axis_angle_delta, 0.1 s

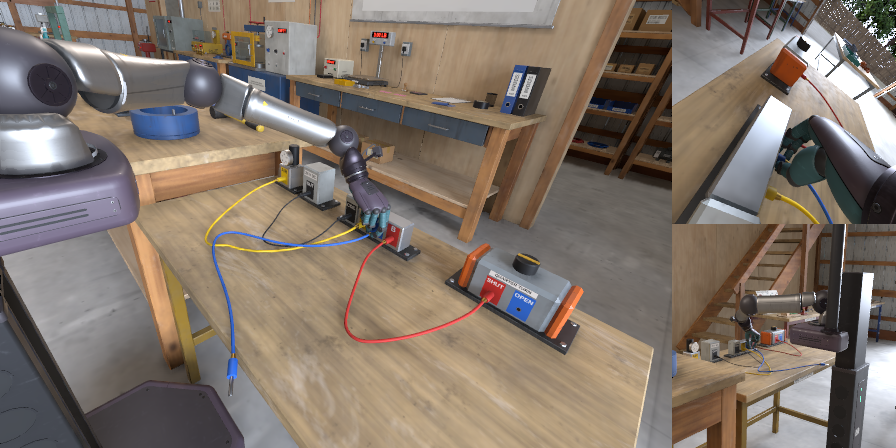R 630 -160 49, 6 -1 -100, -3 -100 1, 6, tips 12 37 124, 25 59 127, 4 57 125, -10 43 56, -22 42 51. Base. Camera 53 -588 460, 62 61 -49, 73 -68 9

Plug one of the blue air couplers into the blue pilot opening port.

position: 0.2 0.3 -0.1; rotation: 0.13 -0.61 0.78 1.3; gripper: 0.0; thumb: 0.7 3.5 -1.7; index: -0.5 -2.2 -0.9; middle: 0.1 -1.6 -0.8; ring: 0.0 0.0 0.0; little: 0.1 -0.1 0.1
base: 0.0 0.0 0.0
